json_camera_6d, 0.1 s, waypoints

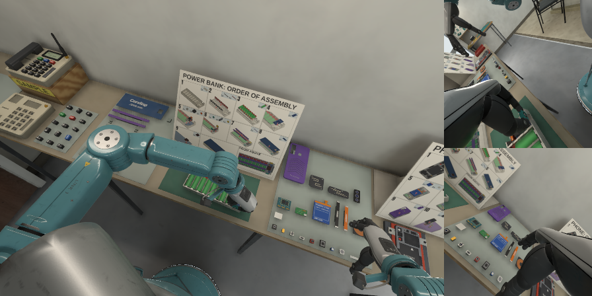R 351 261 579, -5 51 86, 33 -80 50, 96, tips 15 -12 123, 21 106 124, 4 106 125. L 48 190 715, -22 40 89, -89 -46 -1, 7, tips 16 -31 124, 16 -61 125, 7 -45 63. Base. Camera 1620, 5 -52 -86
{"right": {"position": [0.351, 0.261, 0.579], "rotation": [-0.943, -0.306, 0.132, 0.330, -0.801, 0.500], "gripper": 0.096, "thumb": [0.015, -0.012, 0.123], "index": [0.021, 0.106, 0.124], "middle": [0.004, 0.106, 0.125]}, "left": {"position": [0.048, 0.190, 0.715], "rotation": [-0.399, 0.793, -0.459, -0.890, -0.455, -0.013], "gripper": 0.007, "thumb": [0.016, -0.031, 0.124], "index": [0.016, -0.061, 0.125], "middle": [0.007, -0.045, 0.063]}, "base": [0.000, 0.000, 0.000]}

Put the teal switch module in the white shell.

{"right": {"position": [0.351, 0.261, 0.579], "rotation": [-0.943, -0.306, 0.132, 0.330, -0.800, 0.502], "gripper": 0.096, "thumb": [0.015, -0.012, 0.123], "index": [0.021, 0.106, 0.124], "middle": [0.004, 0.106, 0.125]}, "left": {"position": [0.047, 0.193, 0.720], "rotation": [-0.399, 0.789, -0.466, -0.890, -0.456, -0.012], "gripper": 0.000, "thumb": [0.017, -0.040, 0.122], "index": [0.017, -0.052, 0.123], "middle": [0.007, -0.045, 0.063]}, "base": [0.000, 0.000, 0.000]}
